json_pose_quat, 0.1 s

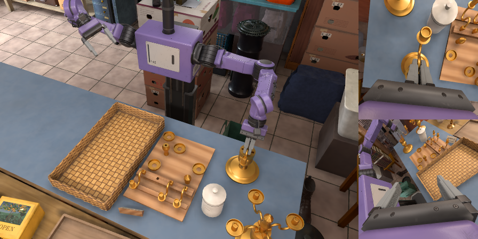R 399 -152 434, 17 74 -66, 88 -41 -24, 94. L 515 577 199, 35 0 -94, -1 -100 -1, 9. Base. Camera 1272 596 1101, -64 -28 -72, -40 92 1
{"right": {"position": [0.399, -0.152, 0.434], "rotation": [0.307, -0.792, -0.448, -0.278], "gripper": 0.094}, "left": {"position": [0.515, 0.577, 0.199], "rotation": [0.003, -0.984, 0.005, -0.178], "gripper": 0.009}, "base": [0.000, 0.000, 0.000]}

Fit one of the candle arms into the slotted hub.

{"right": {"position": [0.399, -0.153, 0.434]}, "left": {"position": [0.515, 0.577, 0.194], "gripper": 0.000}}
